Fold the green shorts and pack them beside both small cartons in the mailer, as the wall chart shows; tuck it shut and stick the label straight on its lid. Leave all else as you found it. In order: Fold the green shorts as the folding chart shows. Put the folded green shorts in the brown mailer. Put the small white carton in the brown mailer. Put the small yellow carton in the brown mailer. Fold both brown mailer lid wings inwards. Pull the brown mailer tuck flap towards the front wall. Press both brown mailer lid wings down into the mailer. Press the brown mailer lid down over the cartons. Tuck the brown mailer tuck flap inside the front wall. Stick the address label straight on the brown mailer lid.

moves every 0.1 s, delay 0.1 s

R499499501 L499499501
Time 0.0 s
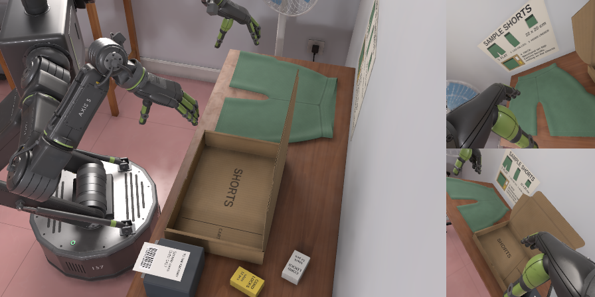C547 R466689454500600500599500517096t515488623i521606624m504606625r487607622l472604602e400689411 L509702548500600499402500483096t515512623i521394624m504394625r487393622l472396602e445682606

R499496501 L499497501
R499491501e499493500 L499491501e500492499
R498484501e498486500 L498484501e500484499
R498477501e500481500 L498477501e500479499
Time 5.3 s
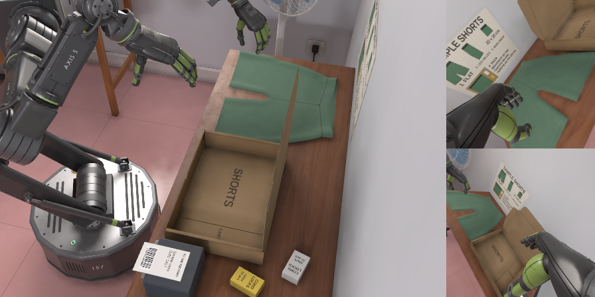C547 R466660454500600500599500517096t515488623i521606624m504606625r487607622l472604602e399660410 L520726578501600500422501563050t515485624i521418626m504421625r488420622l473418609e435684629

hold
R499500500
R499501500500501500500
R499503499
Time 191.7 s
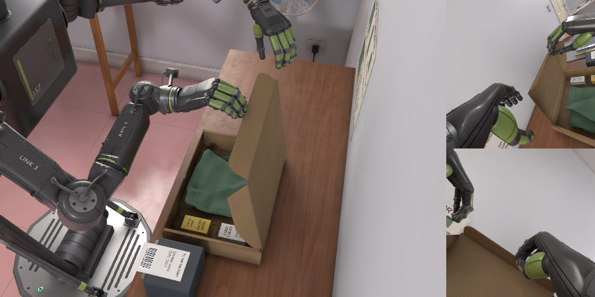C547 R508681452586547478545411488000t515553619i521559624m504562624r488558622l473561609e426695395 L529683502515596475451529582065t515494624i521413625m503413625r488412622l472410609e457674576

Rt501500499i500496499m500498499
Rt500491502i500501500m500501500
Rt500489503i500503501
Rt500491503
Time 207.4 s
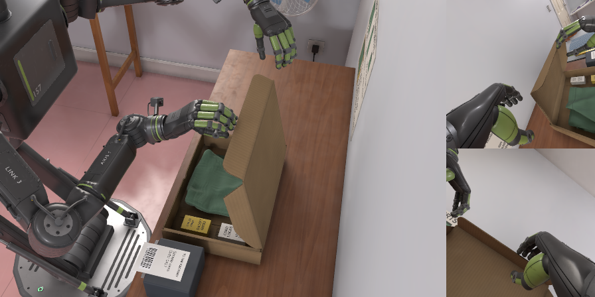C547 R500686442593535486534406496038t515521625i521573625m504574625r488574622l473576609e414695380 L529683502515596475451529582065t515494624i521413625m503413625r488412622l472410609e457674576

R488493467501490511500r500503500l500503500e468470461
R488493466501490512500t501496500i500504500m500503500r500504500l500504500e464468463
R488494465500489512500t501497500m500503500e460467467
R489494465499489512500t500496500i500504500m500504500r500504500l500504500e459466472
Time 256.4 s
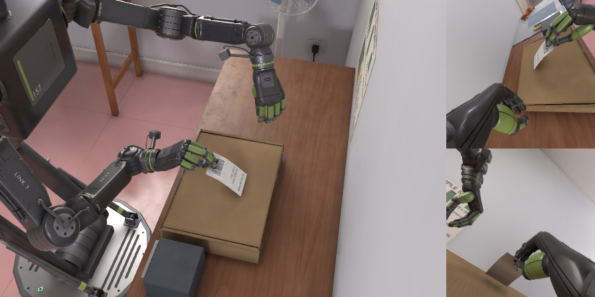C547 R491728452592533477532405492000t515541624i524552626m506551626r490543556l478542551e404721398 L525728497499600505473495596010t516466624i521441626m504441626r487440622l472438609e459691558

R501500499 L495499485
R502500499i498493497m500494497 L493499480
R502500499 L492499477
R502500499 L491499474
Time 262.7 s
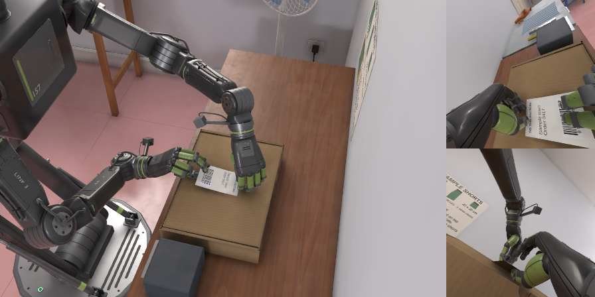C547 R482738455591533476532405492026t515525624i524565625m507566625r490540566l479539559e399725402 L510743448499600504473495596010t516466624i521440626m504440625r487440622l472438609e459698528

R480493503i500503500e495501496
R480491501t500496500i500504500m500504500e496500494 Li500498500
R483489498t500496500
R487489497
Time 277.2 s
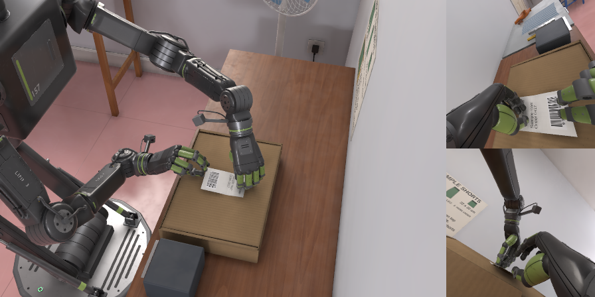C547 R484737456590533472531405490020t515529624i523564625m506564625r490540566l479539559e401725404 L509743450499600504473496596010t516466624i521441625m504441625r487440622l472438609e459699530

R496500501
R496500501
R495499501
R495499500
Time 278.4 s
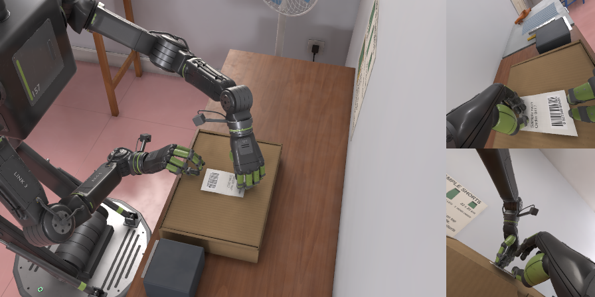C547 R481737456590533473531405490020t515529624i523565625m506564625r490540566l479539559e399726404 L509743450499600504473496596011t516466624i521439626m504440626r487440622l472438609e459699531

R492495498t500498500i500502500m500502500 L496494501i500495501
R490495497500499501500 L492493502i500499500m500501499
R489495497501498501500t500497500i500502500m500503500 L489493503i500505499
R488494496501498502500e497496488 L485495504i500507498
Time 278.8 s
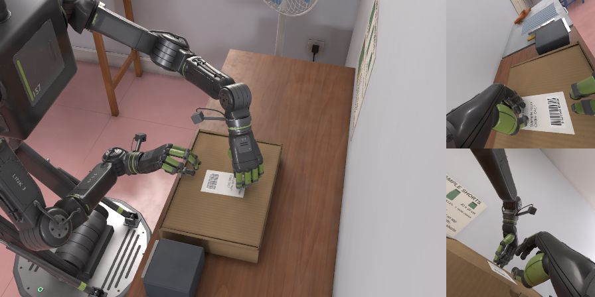C547 R477736455590534474533406490024t515527624i523567625m506566625r490540566l479539559e397725400 L507741451499600505473495596014t516466624i521434627m504440626r487440622l472438609e459699533

R487494495500499502500t500496500i500504500m500504500 L483497504
R487493493500499502500 L483499504
R486492492500498502500t500494500i500506500m500506500 L485501504i500501500
R485492491500498502500t500494500i500506500m500506500 L489503503
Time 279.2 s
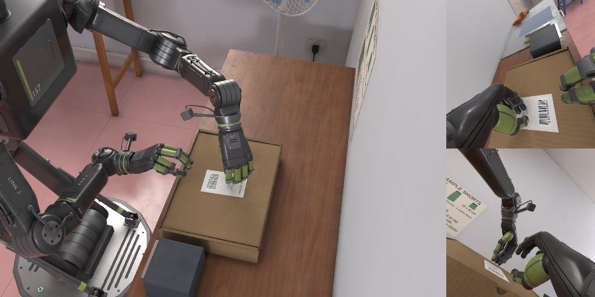C547 R472733452590538477537407491032t515523624i523571625m506571625r490540566l479539559e394724394 L500740452499600505473495596010t516466624i521440625m504441625r487440622l472438609e457702538

R485492489501498502500t500494500i500505500m500505500 L493505501
R485491487501498502500t500492500i500507500m500507500 L496506501
R485491486501498503500t500494500 L498504500
R484491485501498503500t500491500i500509500m500509500e491489479 L500503500
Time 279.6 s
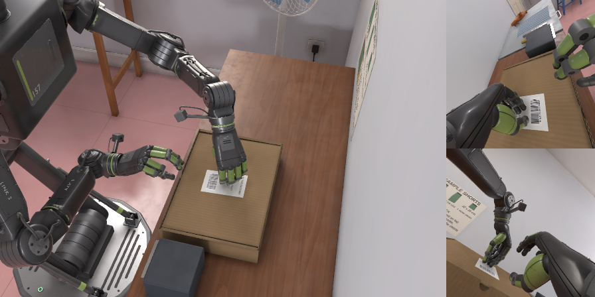C547 R465730447589541480540409491049t515515624i523579625m506579625r490540566l479539559e389721385 L498743453499600505473495596010t516466624i521441625m504441625r487440622l472438609e456703539

R484491484500498502500t500495500i500505500m500504500 L500502500
R485491484500499502500t500491500i500509500m500509500
R486491484501499503500t500496500i500504500m500504500
R488492484501498503500t500491500i500508500m500509500 L499501502
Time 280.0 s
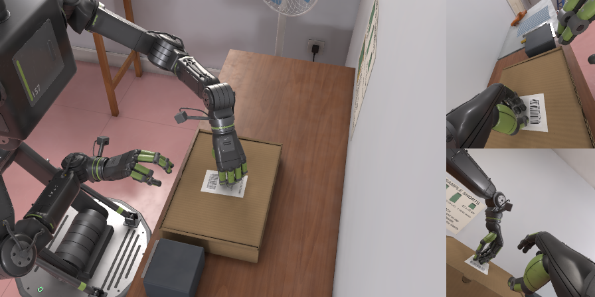C547 R459727440587545483544411491066t515506624i523588626m506588625r490540566l479539559e384715376 L498743452499600504473495596009t516466624i521442625m504441625r487440622l472438609e456704538

R489492485500498502500t500495500i500504500m500504500 Li500498501
R489492486500499502500t500492500i500507500m500508500 L499499502
R490493488m500505500 L499497502
R492495490500499501500t500495500i500505500m500505500 L498495501
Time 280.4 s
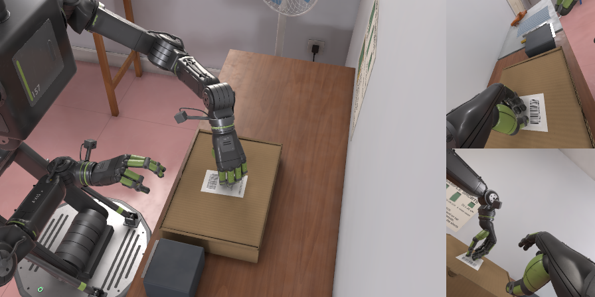C547 R454724434586549485548413492079t515499624i524594626m506594625r490540566l479539559e379711370 L498743453499600505473495596010t516466624i521441625m504441625r487440622l472438609e456704539

R494496492500499501500i500503500m500503500 L496493501
R496497496 L492493502i500501499
R498498499 L489494503
Re503498499 L486496504
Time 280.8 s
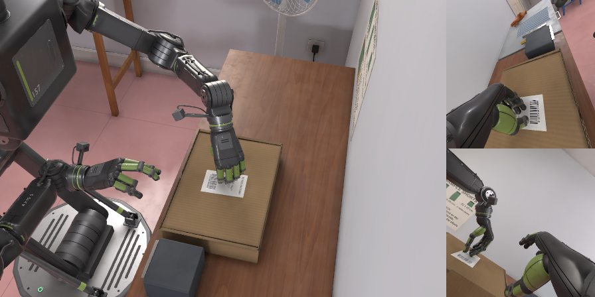C547 R452723430586550486549413492090t515494624i524599626m506599625r490540566l479539559e376707367 L496741453499600505473495596010t516466624i521440626m504441625r487440622l472438609e456703540

L485499504
L487501504
L490502503
L493503502
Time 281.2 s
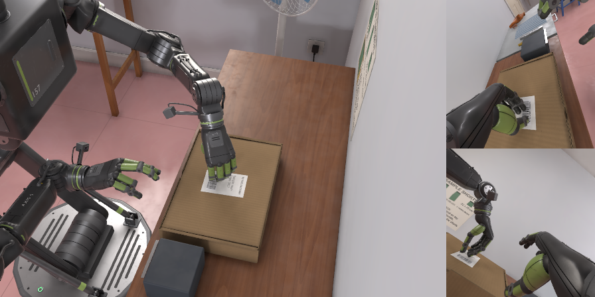C547 R452722430586550486549413492090t515494624i524599626m506599625r490540566l479539559e376707366 L490741454499600505473495596010t516466624i521441625m504441625r487440622l472438609e455706543

L496504501
L499504501
L500503501
L499502501
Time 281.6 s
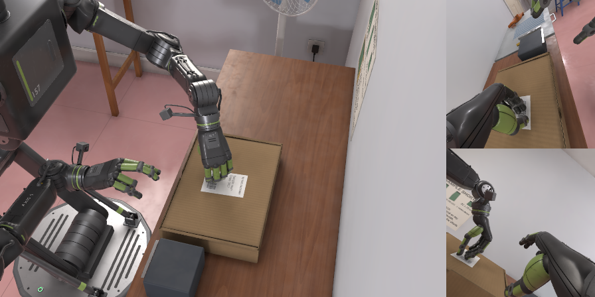C547 R452722430586550486549413492090t515494624i524599626m506599625r490540566l479539559e376707366 L489743455499600505473495596010t516466624i521441625m504441625r487440622l472438609e454706544

L499502501
hold
Li500499501
hold
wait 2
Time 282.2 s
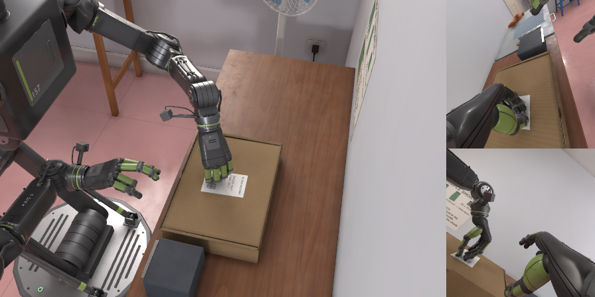C547 R452722430586550486549413492090t515494624i524599626m506599625r490540566l479539559e376707366 L489743455499600504473495596009t516466624i521442625m504441625r487440622l472438609e454707544

hold
hold
R500499502 Li500498500
Li500498501
Li500497501
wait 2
L499501501
L499502501
L499503501
Li500496501
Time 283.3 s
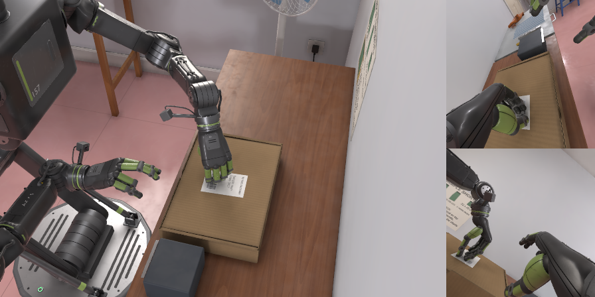C547 R452722431586550486549413492090t515494624i524599626m506599625r490540566l479539559e377707367 L489743454499600504473496596009t516466624i521442625m504441625r487440622l472438609e454707544

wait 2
L499502502i500495501
L499501502
L499500501i500495501
L500499501
L500499502
L500499503
L500500503
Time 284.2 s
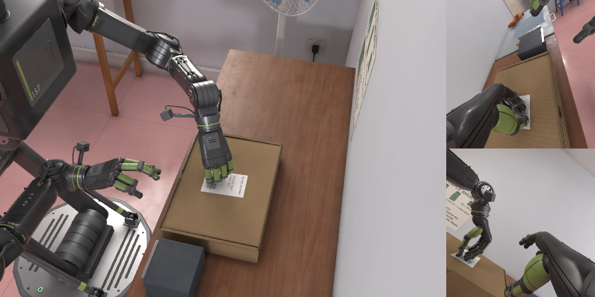C547 R452722431586550486549413492090t515494624i524599626m506599625r490540566l479539559e377707367 L489743455499600505473495596011t516466624i521439626m504441625r487440622l472438609e454707544

L500500503
L500500504i500500501
L500500504i500501500
Li500502500
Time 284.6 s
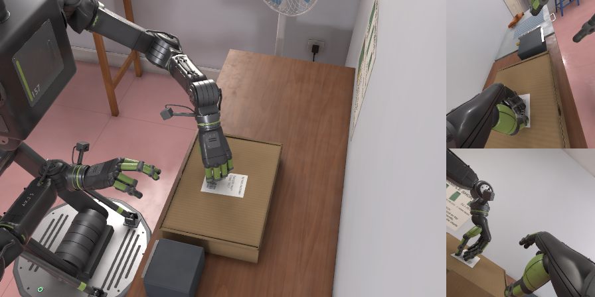C547 R452722430586550486549413492090t515494624i524599626m506599625r490540566l479539559e377707367 L489743456499600504473495596012t516466624i521437626m504441625r487440622l472438609e454707545

Li500503499
hold
Li500503499
hold
L499498501
L499496501t499501500m500499500r500499500l500499500
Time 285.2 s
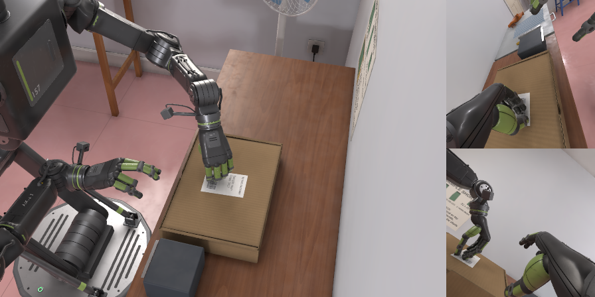C547 R452722431586550486549413492090t515494624i524599626m506599625r490540566l479539559e377707367 L489743456499600505473495596010t516466624i521441625m504441625r487440622l472438609e454707545

L500494501i500499500
L500492501m500499500
L499491502t500501500
L499490502t500501500i500499500m500499500r500499500l501499500
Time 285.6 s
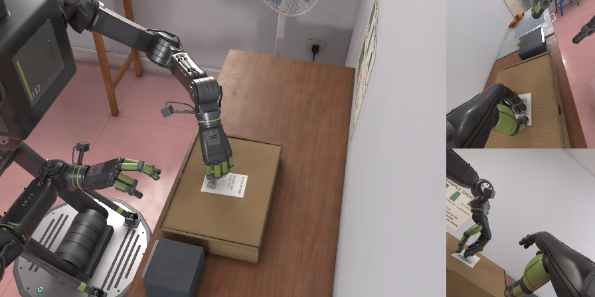C547 R452722431586550486549413492090t515494624i524599626m506599625r490540566l479539559e377707367 L489741457499600505473495596012t515467624i521440625m504440625r487439622l472437609e454706545

L499489503i500499500
L500487505t500506500i500494500m500494500r500494500l500494500
L499485508500499500500i500494500m500494500
L498483513499498499500t500505500i500495500m500495500r500495500l500495500
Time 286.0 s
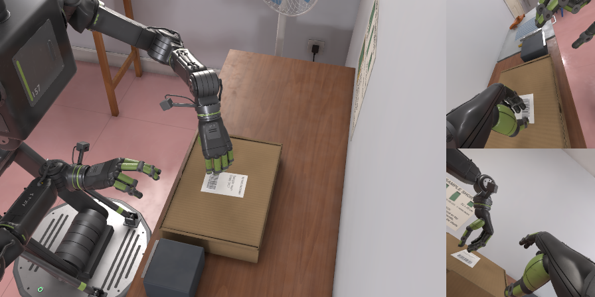C547 R452722431586550486549413492090t515494624i524599626m506599625r490540566l479539559e377707367 L489736458499600505473495596019t515470624i521437625m504436625r487436622l472433609e455704546

L498481521498497499500t500508500i500492500m500492500r500492500l500492500
L498479528497495499500t500505500i500495500m500495500r500495500l500495500
R499499501 L498479532496494499500t500511500i500489500m500489500r500489500l500490500
L498480535496493499500t500505500i500496500m500496500r500496500l500496500
